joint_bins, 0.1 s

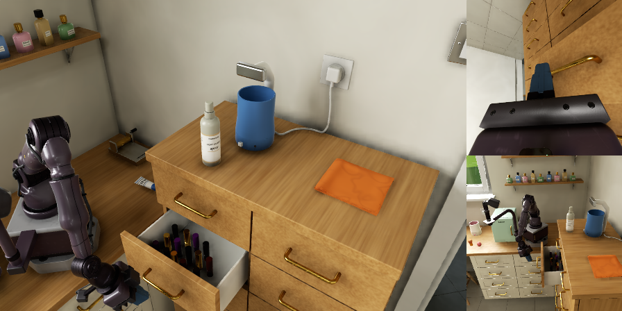R joints 49 42 -15 111 74 39 -129, 274 -328 898, 51 4 -86, -8 100 0, 0. Camera 407 -891 1722, 15 80 -59, 98 -18 0

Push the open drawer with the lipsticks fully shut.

127 132 132 128 136 123 123 0
